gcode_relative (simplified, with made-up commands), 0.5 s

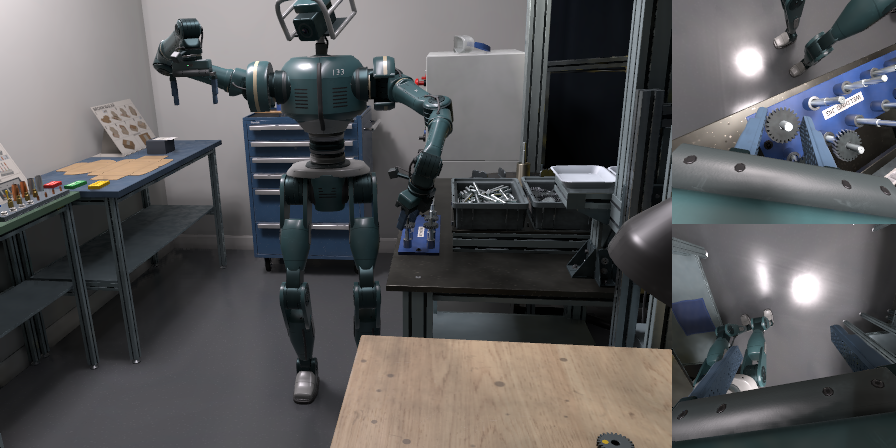R 309 -368 1227, 0 0 -100, 0 -100 0, 110. L 511 263 886, -42 -25 -87, -72 67 15, 42. Base. Camera 2158 184 1410, -95 -7 -30, -6 100 -4

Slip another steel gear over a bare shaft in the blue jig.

T2 G91 G1 X-0.2 Y-0.5 Z8.7 A0.0 B0.0 C0.0 S56.5
